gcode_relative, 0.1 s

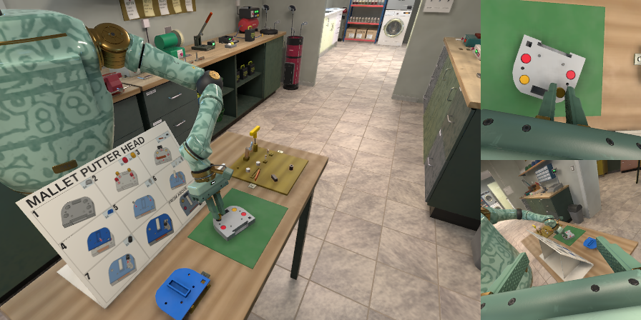R 347 -283 432, 23 94 -26, 95 -28 -14, 110. L 451 305 43, 35 5 -94, 15 -99 0, 15. Base. Camera 939 -11 622, -64 53 -56, 65 76 -1

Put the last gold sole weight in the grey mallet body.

T2 G91 G1 X-0.3 Y-0.7 Z-1.3 A0.2 B0.0 C0.0 S12.3
